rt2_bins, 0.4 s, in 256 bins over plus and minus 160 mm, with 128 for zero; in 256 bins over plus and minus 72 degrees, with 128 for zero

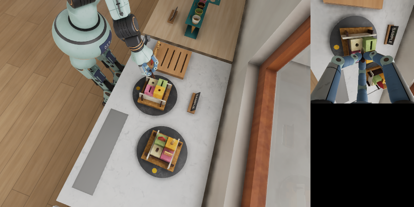R 414 -199 996, 41 2 -91, 81 -48 35, 6, tips 0 -9 146, 10 6 146, -10 6 146. Base. Camera 556 -676 1734, -8 40 -91, 94 34 7

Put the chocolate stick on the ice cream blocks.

0 128 125 111 128 128 128 255 128 128 128 128 128 128 128 128 128 128 128 128
